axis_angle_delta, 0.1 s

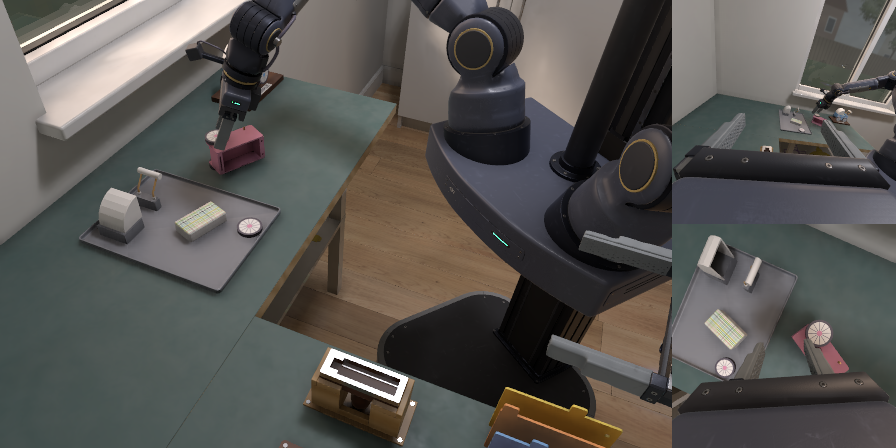R 510 -383 121, 35 -13 -93, -35 -94 0, 56. L 386 329 359, 57 -82 -7, -81 -57 15, 110. Camera 721 499 724, -34 -64 -69, -89 45 3

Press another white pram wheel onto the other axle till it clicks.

right position: 0.2 5.6 -1.4; rotation: 0.01 0.03 -1.00 4.4
left position: 0.0 0.0 0.0; rotation: -0.30 -0.11 0.95 0.1
